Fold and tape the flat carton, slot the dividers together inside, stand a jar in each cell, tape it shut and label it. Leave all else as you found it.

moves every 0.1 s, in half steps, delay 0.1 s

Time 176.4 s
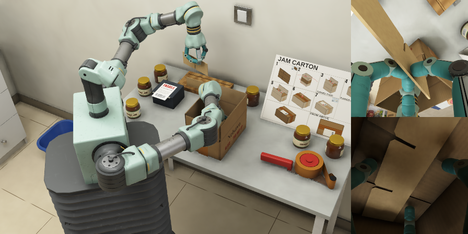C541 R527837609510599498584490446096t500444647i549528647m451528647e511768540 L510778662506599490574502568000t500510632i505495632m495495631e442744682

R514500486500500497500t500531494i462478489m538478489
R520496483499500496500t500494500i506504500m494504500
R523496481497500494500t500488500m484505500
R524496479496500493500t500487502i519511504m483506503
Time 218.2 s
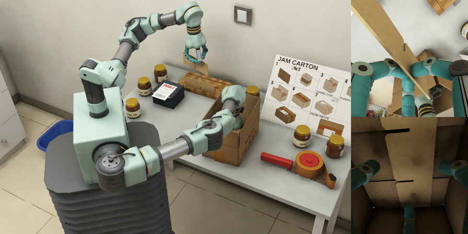C541 R540834592495599491550495414091t500446646i546527647m454527646e515767533 L510778662506599490574502568000t500510632i505495632m495495631e442744682

R500522494
R499516496
hold
hold
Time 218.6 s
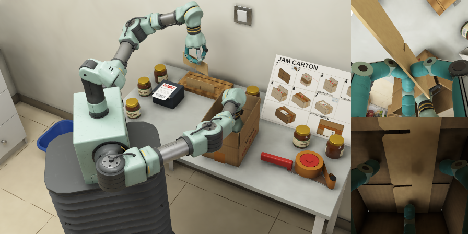C541 R541838592495599490552495415091t500446646i546527647m454527646e514769534 L510778662506599490574502568000t500510632i505495632m495495631e442744682

hold
R499498496t500503500i498498500m502499500
Rt500504500i495497500m505497500
R500500494t500508500i490494500m510494500
Rt500512499i485491498m515491498
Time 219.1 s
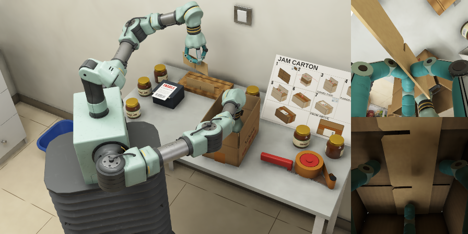C541 R541838592495599490552495415088t500448646i545526647m455526646e514770534 L510778662506599490574502568000t500510632i505495632m495495631e442744682

Rt500513499i484491498m515491498
Rt500501500i501500500m499501500
hold
Rt500500501i503500500m497502496
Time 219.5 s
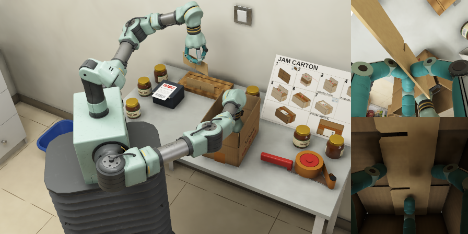C541 R541839592495599491553495415065t500456646i536522646m469518645e514770533 L510778662506599490574502568000t500510632i505495632m495495631e442744682

Rt500505499i495497499m503498499
Rt500508499i491495499m507496499
hold
Rt500506499i493495499m503498500
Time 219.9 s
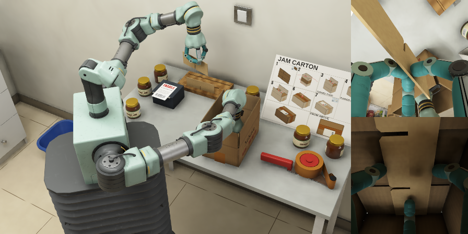C541 R541839592495599491552495415066t500457646i536522646m467519644e514770533 L510778662506599490574502568000t500510632i505495632m495495631e442744682

Ri494495498
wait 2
R497492494
R497484497
R497476497
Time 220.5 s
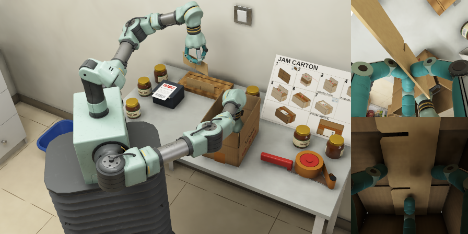C541 R541838592495599491553495415062t500458646i534522645m470518644e514770533 L510778662506599490574502568000t500510632i505495632m495495631e442744682

R497472497t500504499i496496499m501499499
R497470497t500504499i496496499m502498499
R497472497t500505498i495495498m503498498
R497480497t500506498i494494498m504498498
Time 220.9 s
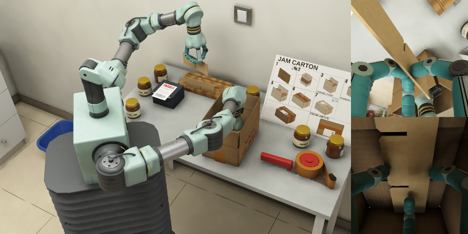C541 R541835592495599491552495415057t500461645i532520645m471516643e515767533 L510778662506599490574502568000t500510632i505495632m495495631e442744682

R497486497t500507498i493494498m504498499
Rt500508498i492492497m504498499
Rt500509497i491492496m504498498
Ri491491496
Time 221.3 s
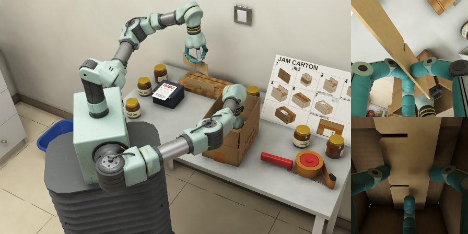C541 R541833592495599490552495415054t500461645i531521645m475514642e515766533 L510778662506599490574502568000t500510632i505495632m495495631e442744682

hold
hold
R497490500503500497500e499508499
R497482503509500495500i493489496
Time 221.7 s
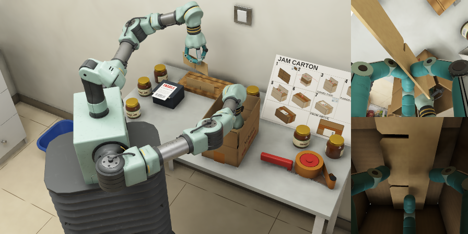C541 R541833592495599490552495415052t500462644i530522644m478513640e515766533 L510778662506599490574502568000t500510632i505495632m495495631e442744682

R496472504514500492500
R494462503516500490500
R493448501514500492500
R493434501513500493500
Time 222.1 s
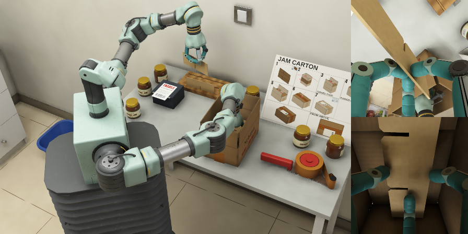C541 R541829593499600497552498415052t500461644i530522644m478513640e517766529 L510778662506599490574502568000t500510632i505495632m495495631e442744682

R491426503i494488497
R490420501509500497500
R492412500
R493404498
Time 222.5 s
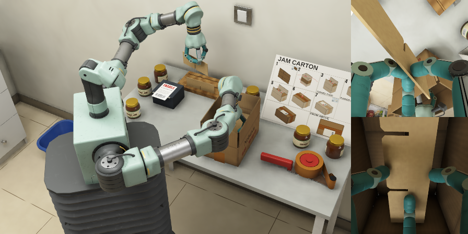C541 R540818594501600502552501415052t500461644i530521644m478513640e519760525 L510778662506599490574502568000t500510632i505495632m495495631e442744682

R496398498
R496396498i494487496
R496394498
R496394498
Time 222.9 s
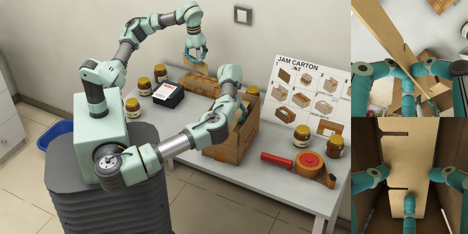C541 R540803594502600503552502415052t500461644i531521644m478513640e518750524 L510778662506599490574502568000t500510632i505495632m495495631e442744682

R496394498
R496396498
R496408498
R494424497
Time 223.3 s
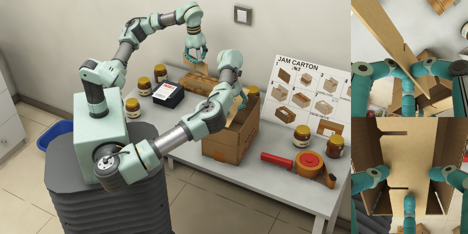C541 R539787594502600503552502415052t500461644i532520644m478513640e515739526 L510778662506599490574502568000t500510632i505495632m495495631e442744682

R497450497
hold
hold
hold
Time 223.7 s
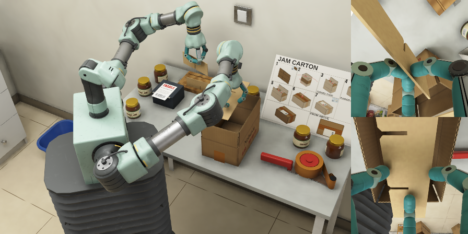C541 R539779594501600503552502415052t500461644i532520644m478513640e513733527 L510778662506599490574502568000t500510632i505495632m495495631e442744682

hold
R499500496499486499500
R499500496499472499500e498508513
R502502496497460500500
R502502496497454500500
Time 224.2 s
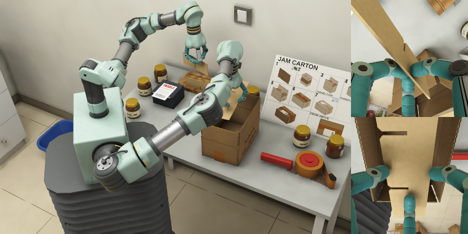C541 R540780594502600502559501419052t500461644i532520644m478513640e512733528 L510778662506599490574502568000t500510632i505495632m495495631e442744682

R503504497497454500500
R503504497499454499500
R503504497499454499500
R502502496497454500500
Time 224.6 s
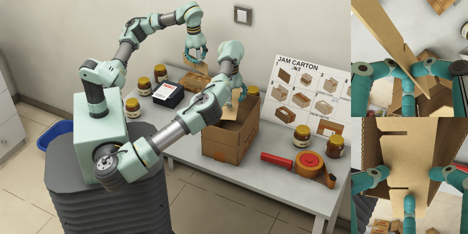C541 R540780594501600501575500434052t500461644i532520644m478513640e512733529 L510778662506599490574502568000t500510632i505495632m495495631e442744682

R502502496497454500500
R502502496497454500500
R502504496497454500500
R503504497499454499500
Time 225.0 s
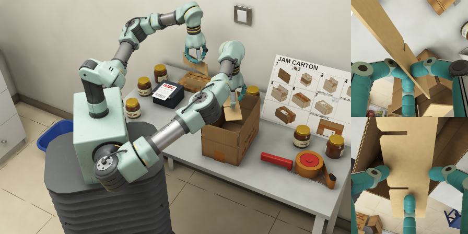C541 R541781594501600500589499454052t500461644i532520644m478513640e511733530 L510778662506599490574502568000t500510632i505495632m495495631e442744682

R503504497499454499500
R503502497499454499500
R502502496497454500500
R502502496497454500500
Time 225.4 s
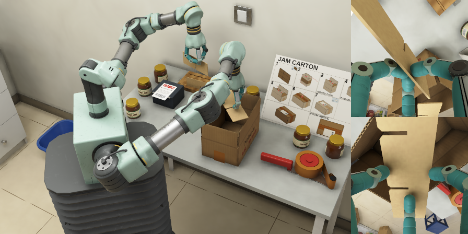C541 R542782594501600499597498478052t500461644i532520644m478513640e511733531 L510778662506599490574502568000t500510632i505495632m495495631e442744682

R502504496497454500500
R502504496497454500500
R502504496497454500500
R500504497497454500500
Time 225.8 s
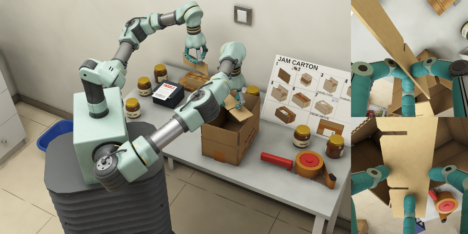C541 R543783594502600498600498502052t500461644i532520644m478513640e510732532 L510778662506599490574502568000t500510632i505495632m495495631e442744682

R500512497499462499500
R497522497499470499500
R496534496i493487496
R494540494
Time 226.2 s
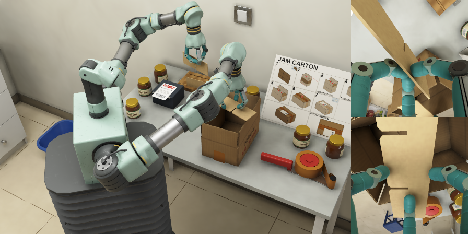C541 R543785594503600497597498524052t500461644i532520644m478513640e510733533 L510778662506599490574502568000t500510632i505495632m495495631e442744682

R496536496
R496526496
R496516496
hold
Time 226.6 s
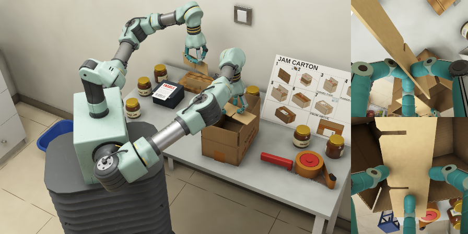C541 R543791594503600497596498528053t500460644i532519644m478513640e512736531 L510778662506599490574502568000t500510632i505495632m495495631e442744682

hold
R497498497
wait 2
Rt500507498i493493497
Rt500502499i498497499
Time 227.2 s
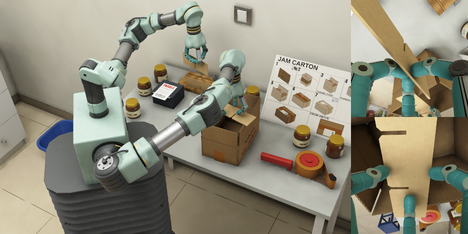C541 R543792594503600497596498528053t500460644i532520644m478513640e512737531 L510778662506599490574502568000t500510632i505495632m495495631e442744682

R497496497t500499501i501500501m499500501
Rt500498502i502501503m498501503
Rt500497503i503502503m498501505
Rt500497502i502501502
Rt500497501
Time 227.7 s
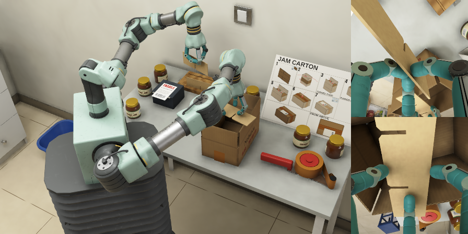C541 R543791594503600497596498528057t500459646i535521646m475514644e512737531 L510778662506599490574502568000t500510632i505495632m495495631e442744682

hold
Rt500494500i503502500m496502501
Rt500492500i504502500m490506502
R496496496t500492500i505503500m488507502
R497494497i506503500m484509501
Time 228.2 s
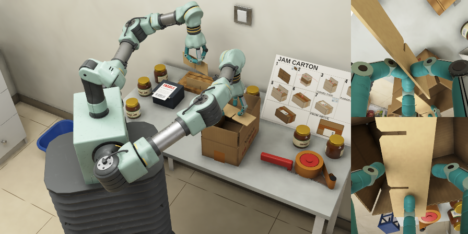C541 R543791594503600497596498528067t500452647i538522647m471517646e512737531 L510778662506599490574502568000t500510632i505495632m495495631e442744682

R499492496t500499500m485509500
R499492496m488507499
R496488496m496502500
R494474494
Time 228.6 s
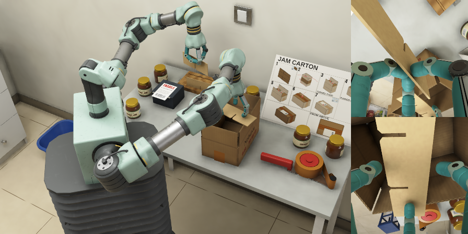C541 R543791594503600497596498528085t500450647i542525647m455526646e512736531 L510778662506599490574502568000t500510632i505495632m495495631e442744682

R495460491500498500500t500504500i496498500m504498500
R496458487504492496500t500511494i490494492m510494495e503486489
R497466486509484489500t500512493i490494492m510494494
R500480480513476482500i495497496m509495493
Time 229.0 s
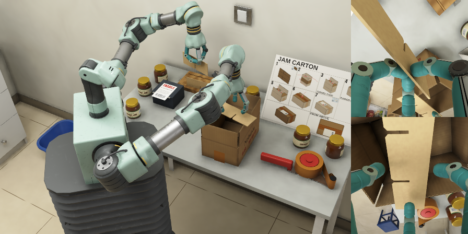C541 R543786594504600498596497529070t500457644i536521643m461522644e511734531 L510778662506599490574502568000t500510632i505495632m495495631e442744682

R503490477516472476500t500504497m503499499
R503496477517468475500t500507498i493496498m508496499
R503500477519466474500t500500499i498499498m501499499
R505502479517466475500t500502501i494496498m506496497
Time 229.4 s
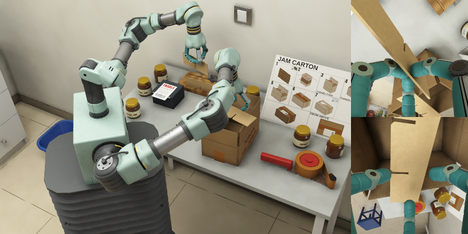C541 R544784591515599507589483543054t500466639i531518640m469518641e516733520 L510778662506599490574502568000t500510632i505495632m495495631e442744682

R505502479519466474500t500509498i487492495m514492493
R505502479519466474500t500499500i500500499m499500500
R503502477519464474500t500496499i505503500m494503500
R505502476519464474500m490506502
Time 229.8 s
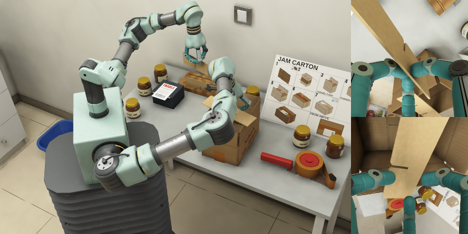C541 R545785589526594521576466555042t500468638i524514637m476514637e520735508 L510778662506599490574502568000t500510632i505495632m495495631e442744682

R505502479519466476500
R503500483513476482500
Rt500501499
hold
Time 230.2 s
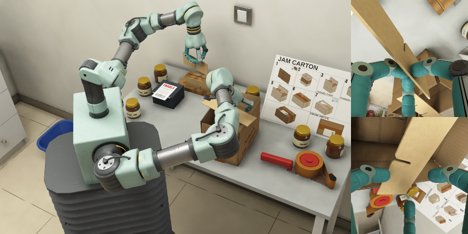C541 R546785586533588534561452564057t500463638i531518638m468519638e523739496 L510778662506599490574502568000t500510632i505495632m495495631e442744682

Rt500500501
Rt500499501
R497498497
R499500496
R499510496
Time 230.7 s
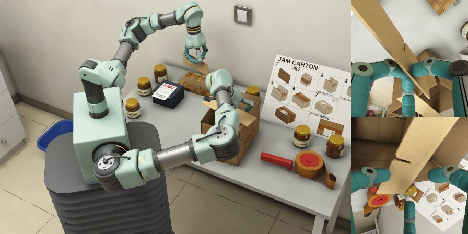C541 R546785586533588535560452564057t500463639i531518638m468519638e523739495 L510778662506599490574502568000t500510632i505495632m495495631e442744682

R500520494500498500500
R500528494
R503532494
R503534494500498500500
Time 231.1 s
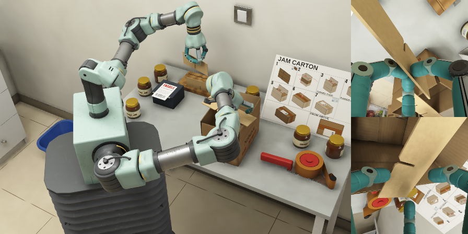C541 R547789586533588535560452564057t500463639i531518638m468519638e524741495 L510778662506599490574502568000t500510632i505495632m495495631e442744682

R503532494
R500522494
R500512497
R503504503
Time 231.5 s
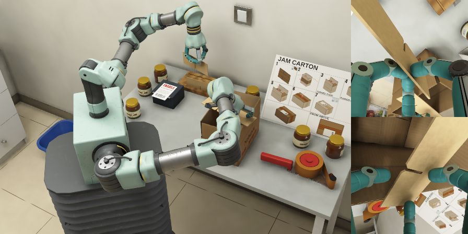C541 R547794585533588535559452565057t500463639i531518638m468519638e524744494 L510778662506599490574502568000t500510632i505495632m495495631e442744682

R510498510
R514498517
R518496519
R517498520
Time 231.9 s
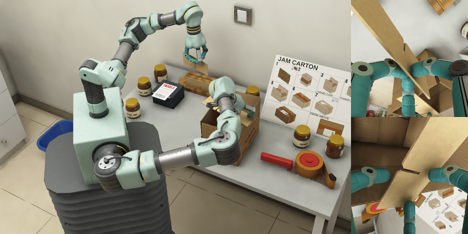C541 R549794587533588535559452565057t500463639i531518638m468519638e525745496 L510778662506599490574502568000t500510632i505495632m495495631e442744682

R517496517
R511490512503500497500
R504482504504500496500e501510504
R500476500507500493500e502506493
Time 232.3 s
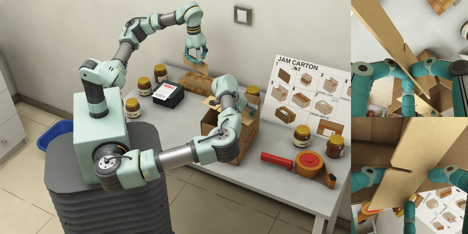C541 R552794590533588535559452565057t500463639i531518638m468519638e524745499 L510778662506599490574502568000t500510632i505495632m495495631e442744682

R497474497507500493500
R499472496509500492500
R497472497509500492500t500502498i497498495m504498495
R496478496509500495500t500505494i496498494m505497494
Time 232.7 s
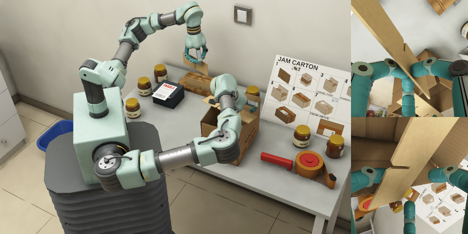C541 R552790590536585539557447563057t500463639i531518638m468519638e524745497 L510778662506599490574502568000t500510632i505495632m495495631e442744682

R496488496509500495500i496498495
R497496494506500494500t500503496i496498498m504498498
R497500494506500494500i496498500m504498500
R496500496504500496500t500501500i496498500
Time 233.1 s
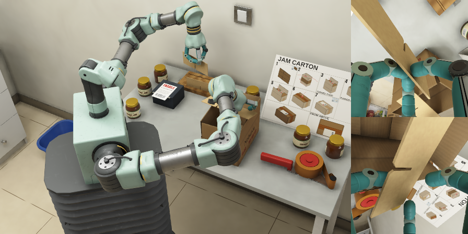C541 R552788590539582542555443560046t500468633i526515633m474515633e525745495 L510778662506599490574502568000t500510632i505495632m495495631e442744682

R494500494504500496500t500502500
R494500494504500496500t500503500i499499500m501499500
R494500494504500496500t500507500i496497500m504497500
R496498496506500494500t500510500m505497500
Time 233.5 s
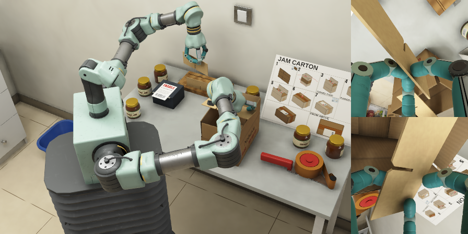C541 R551789590541580544554440559039t500471633i523513633m477513633e525746493 L510778662506599490574502568000t500510632i505495632m495495631e442744682

R497494497t500511500i496497500
R497492497506500494500t500503500i496498500m505497500
R497490497t500502500i496498500m504498500
R497490497506500494500t500499500i498499500m501499500
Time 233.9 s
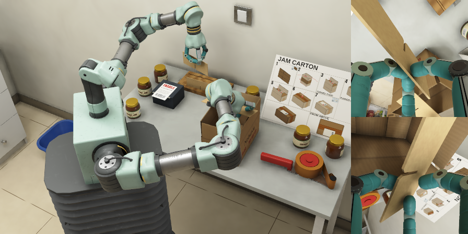C541 R551788590543578546552437558026t500480633i519511633m482510633e525747492 L510778662506599490574502568000t500510632i505495632m495495631e442744682

R497490497t500507495i490494493m510494493
R499490499506500494500t500502500i498499500m501499500
R499490499t500505497i493496496m508496495
Rt500509495i488493492m513493491
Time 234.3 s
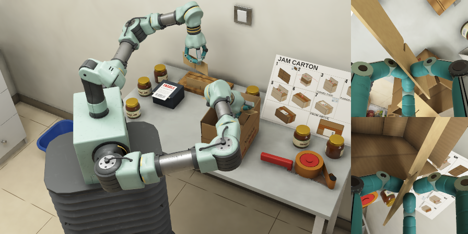C541 R551787590545576548551435556015t500483631i513507630m487507630e525747491 L510778662506599490574502568000t500510632i505495632m495495631e442744682

Rt500499501i503502502m497502502
R499496496501500499500
Rt500494505
Rt500497502
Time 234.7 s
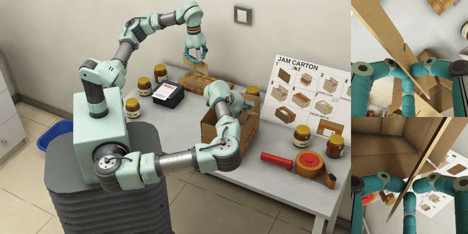C541 R551786590545575549550434555015t500483632i513508631m487508631e525747491 L510778662506599490574502568000t500510632i505495632m495495631e442744682

hold
hold
hold
R499510490510494493500t500496499i504502500m496502500
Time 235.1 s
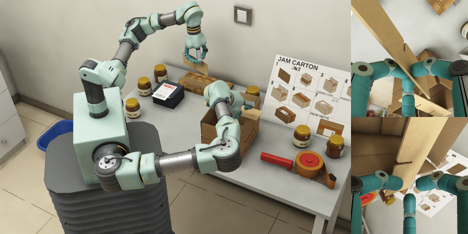C541 R551787590545575549550433555020t500481633i516509632m485509632e525747490 L510778662506599490574502568000t500510632i505495632m495495631e442744682

R500524480519488485500t500496500m495502500
R502536473527482479500t500496500i504502500m496502500
R502540473529482478500
R505536487520486483500
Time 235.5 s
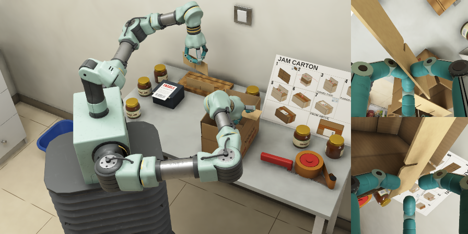C541 R552790588547566558542425551029t500477633i519511632m481511632e526753484 L510778662506599490574502568000t500510632i505495632m495495631e442744682

R508530503
R507518510506496494500
hold
hold
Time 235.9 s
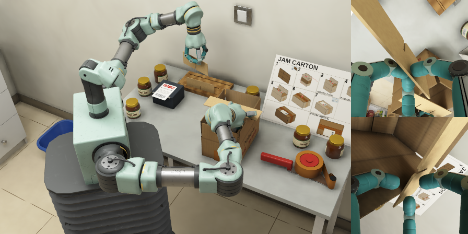C541 R553795588548559565535419548030t500477633i520511632m480511633e526762479 L510778662506599490574502568000t500510632i505495632m495495631e442744682

R499498499500500500500
hold
hold
R504498510
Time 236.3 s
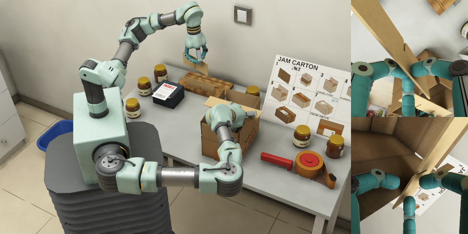C541 R553795588548559565535419548030t500477633i520511632m480511633e526763479 L510778662506599490574502568000t500510632i505495632m495495631e442744682

R511496520
R516496529
R518496530
R512496521
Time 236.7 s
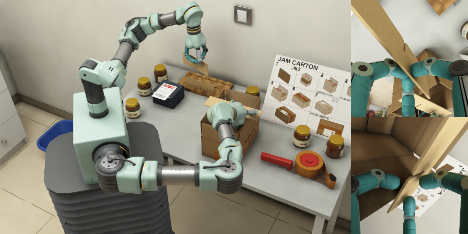C541 R555795591548559565535419548030t500477633i520511632m480511633e526763482 L510778662506599490574502568000t500510632i505495632m495495631e442744682

hold
hold
Rt500505500i497498500m504498500
Rt500506500i496498500
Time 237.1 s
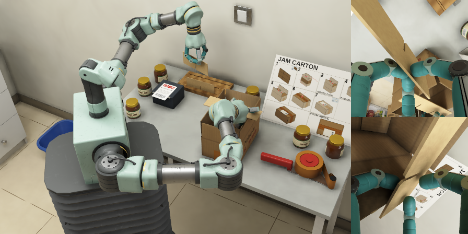C541 R557795594548559565535419548030t500477633i520511632m480511633e526763485 L510778662506599490574502568000t500510632i505495632m495495631e442744682

R499498499i496498500m504498500
Rt500504500i496498500m504498500
Rt500499500i499500500m501500500
Rt500504497i493496496m507496496
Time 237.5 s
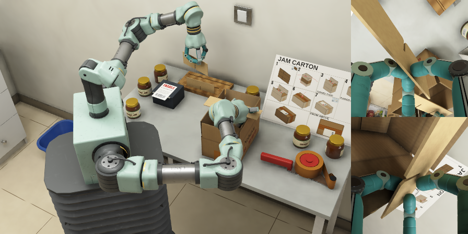C541 R557795594548559565535419548019t500483633i516509632m485509633e526763485 L510778662506599490574502568000t500510632i505495632m495495631e442744682

Rt500502500i498499500m502499500
Rt500506497i492495495m508495495
Rt500512492i486491488m515491488
Rt500514489i483489484m517489484
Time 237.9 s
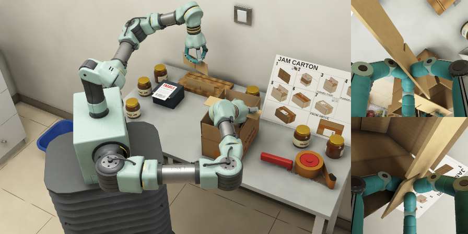C541 R557795594548559565535419548010t500485632i511507630m490507630e526763485 L510778662506599490574502568000t500510632i505495632m495495631e442744682

Rt500510493i491493493m509493492
Rt500508495i494496498m506495497
Rt500506497i497498502m503498501
Rt500504498i500500503m501499502
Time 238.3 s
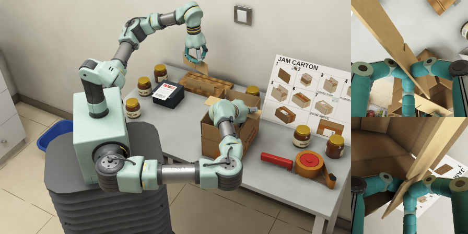C541 R557795594548559565535419548003t500486632i507504626m494504627e526763485 L510778662506599490574502568000t500510632i505495632m495495631e442744682

Rt500503498i502500503m499500502
Rt500502498i503501503m498500502
Rm497500502
Rt500501498i504501503m496500502
